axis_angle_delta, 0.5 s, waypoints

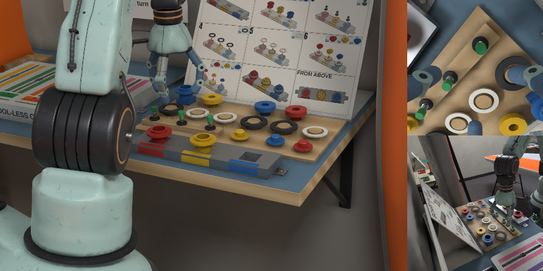R 382 266 934, -1 0 -100, 89 45 -1, 78, tips 0 -47 147, 41 23 147, -41 24 147. Camera -546 -739 1431, 65 64 -41, 69 -72 -4

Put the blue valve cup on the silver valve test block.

position: 10.0 6.2 -0.8; rotation: 0.35 -0.73 0.59 0.8; thumb: 0.0 0.0 0.0; index: 0.0 0.0 0.0; middle: 0.0 0.0 0.0
